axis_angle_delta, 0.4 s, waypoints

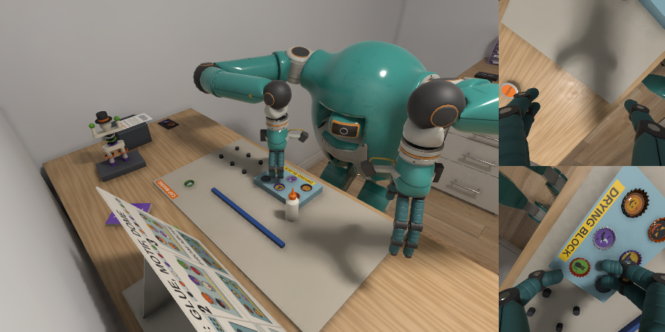R 384 -42 35, -1 0 -100, 74 67 0, 48, tips 0 -33 130, 12 32 131, -12 32 131. L 427 318 131, 0 0 -100, -82 -57 0, 126, tips 0 73 146, 12 -71 147, -12 -71 147. Base. Camera 880 442 557, -51 -63 -59, -75 66 -5

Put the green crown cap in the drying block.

right position: 12.4 -9.3 0.8; rotation: -0.37 0.92 -0.16 0.1; gripper: 4.9; thumb: 0.0 0.0 0.0; index: 0.0 0.0 0.0; middle: 0.0 0.0 0.0
left position: 0.0 0.0 0.0; thumb: 0.0 0.0 0.0; index: 0.0 0.0 0.0; middle: 0.0 0.0 0.0
